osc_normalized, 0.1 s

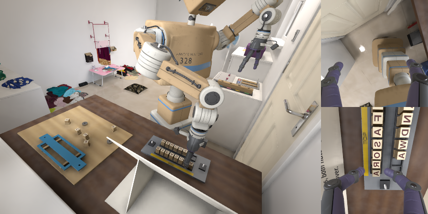R 454 -280 797, -1 0 -100, -48 88 0, 39, tips 0 -28 145, 0 27 146. L 308 202 1089, 0 0 -100, 0 -100 0, 126, tips 0 75 146, 0 -74 147. Base. Camera 693 -632 1292, -68 50 -54, 54 84 10

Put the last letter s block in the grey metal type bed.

[-0.106, -0.076, 0.004, 0.001, -0.013, -0.050, 0.39, 0.000, 0.000, 0.000, 0.000, 0.000, 0.000, 0.000, 0.000, 0.000, 0.000, 0.000, 0.000, -1.00, 0.000, 0.000, 0.000, 0.000, 0.000, 0.000, 0.000, 0.000, 0.000]
